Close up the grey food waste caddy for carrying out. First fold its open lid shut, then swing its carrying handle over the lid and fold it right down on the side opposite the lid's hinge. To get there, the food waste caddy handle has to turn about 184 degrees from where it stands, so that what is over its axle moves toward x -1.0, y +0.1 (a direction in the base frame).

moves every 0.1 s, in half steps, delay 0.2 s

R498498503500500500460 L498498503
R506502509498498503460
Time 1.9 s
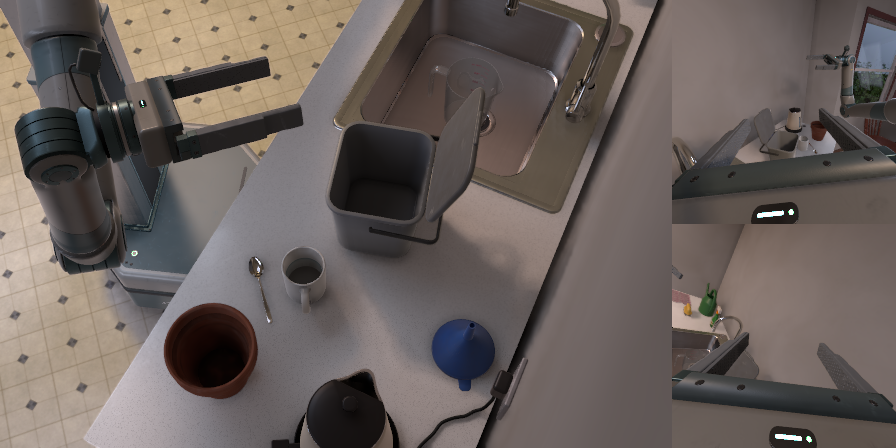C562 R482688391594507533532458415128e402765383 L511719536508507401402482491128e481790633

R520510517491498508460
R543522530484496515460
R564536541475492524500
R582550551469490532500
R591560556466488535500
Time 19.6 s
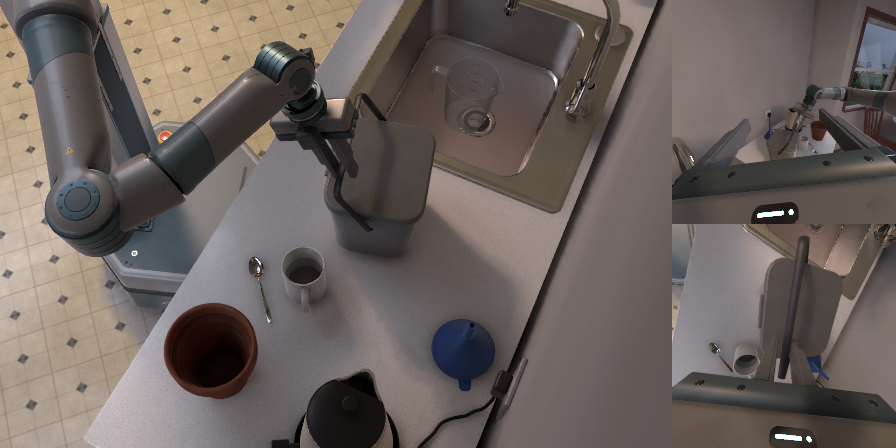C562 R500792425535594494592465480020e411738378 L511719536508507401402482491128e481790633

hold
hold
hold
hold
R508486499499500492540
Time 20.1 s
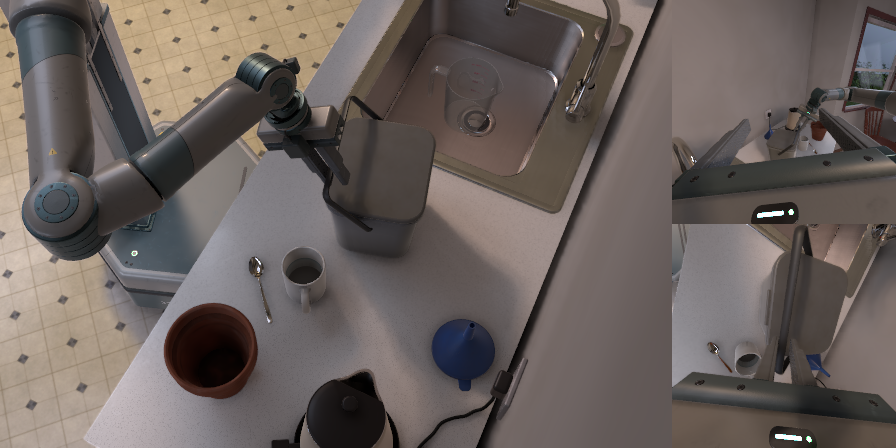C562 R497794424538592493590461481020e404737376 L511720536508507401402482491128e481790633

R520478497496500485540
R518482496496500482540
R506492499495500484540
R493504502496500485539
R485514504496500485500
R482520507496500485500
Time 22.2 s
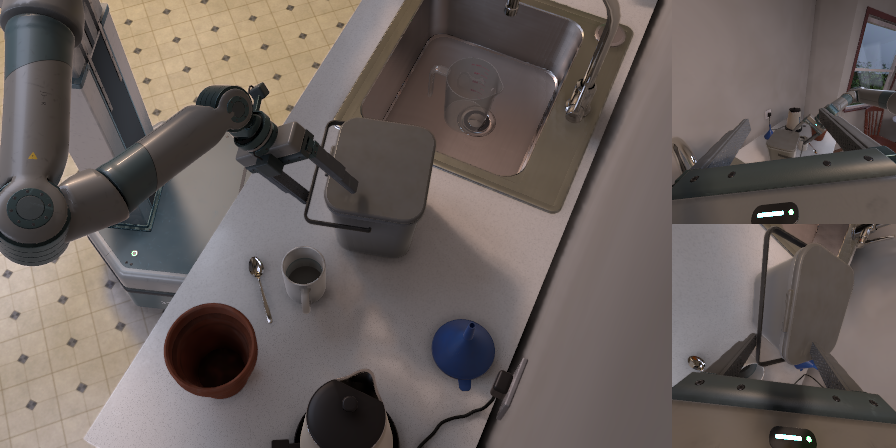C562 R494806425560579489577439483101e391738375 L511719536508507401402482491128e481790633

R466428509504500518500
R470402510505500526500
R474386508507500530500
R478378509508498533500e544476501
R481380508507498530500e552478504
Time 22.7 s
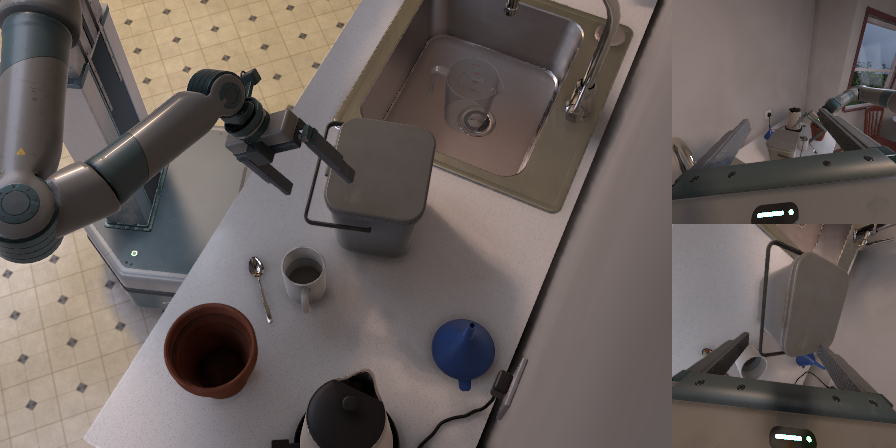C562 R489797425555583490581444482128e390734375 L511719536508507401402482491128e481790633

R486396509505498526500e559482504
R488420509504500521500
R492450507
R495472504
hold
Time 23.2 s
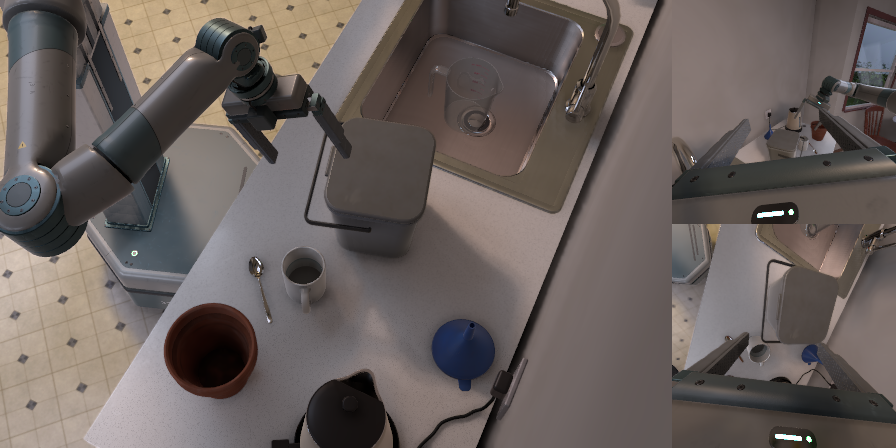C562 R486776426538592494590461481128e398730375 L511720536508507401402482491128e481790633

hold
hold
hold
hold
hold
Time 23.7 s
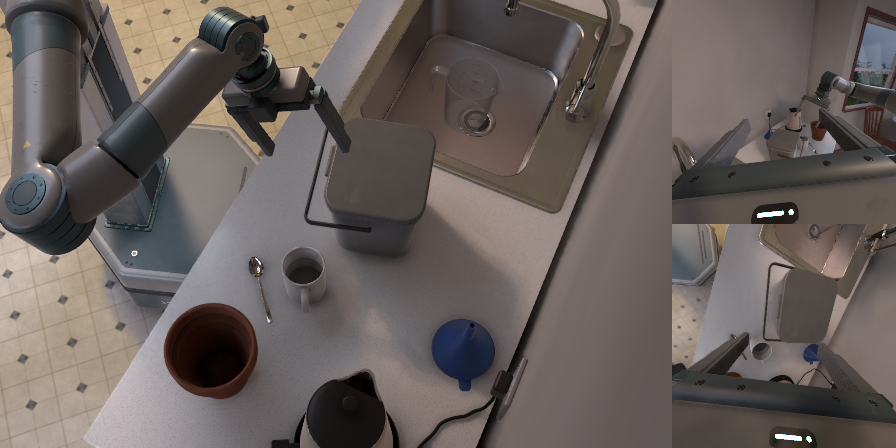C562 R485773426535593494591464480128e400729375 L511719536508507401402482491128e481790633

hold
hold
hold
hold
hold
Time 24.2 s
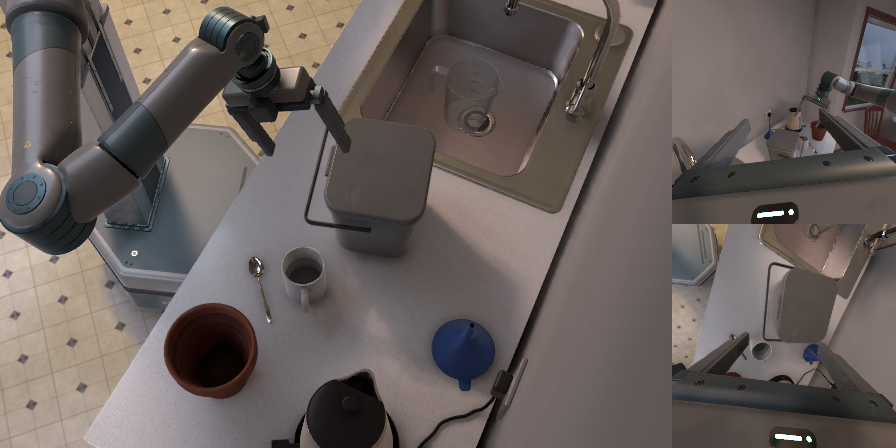C562 R486773426536593494591464480128e400729375 L511719536508507401402482491128e481790633

done
